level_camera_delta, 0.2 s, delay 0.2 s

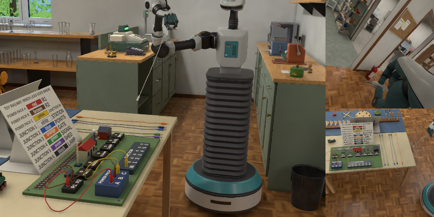R 63 145 2246, 27 92 -30, 60 -40 -70, 1, tips 18 35 106, 19 56 107, 7 45 63, -10 43 56, -22 42 51. Base. Camera 1416, 1 26 96, 100 -2 0

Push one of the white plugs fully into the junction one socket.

R500500500500500500499t501507496i501494496m500500500r500499500l500500501 B500500500
